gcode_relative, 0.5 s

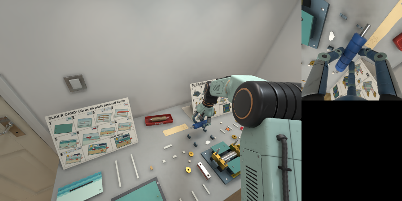R 528 -164 117, 1 0 -100, 95 30 1, 38, tips 0 -30 151, 22 13 147, -23 13 147. Base. Camera 62 202 668, 79 -8 -60, -10 -100 0

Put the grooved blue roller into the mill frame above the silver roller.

G91 G1 X-65.5 Y-28.3 Z44.4 A0.0 B0.0 C0.0 S23.9
